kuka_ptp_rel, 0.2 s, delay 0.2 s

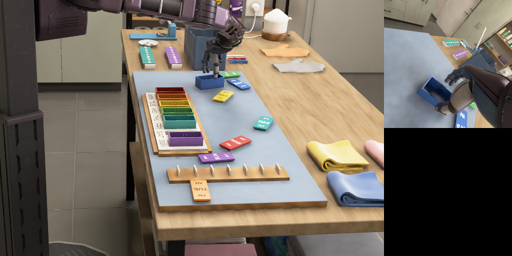R joints 78 25 -106 55 131 -47 -69, 584 -71 70, 0 0 -100, 21 98 0, 49, tips 12 8 105, 20 70 106, 6 71 105, -8 34 55, -18 32 50. Torso joints 744. Base. Camera -761 -1602 773, 58 70 -41, 78 -62 5

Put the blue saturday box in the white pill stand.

PTP_REL {A1 -0.30, A2 -0.09, A3 0.08, A4 -0.12, A5 -0.09, A6 0.15, A7 -0.12}
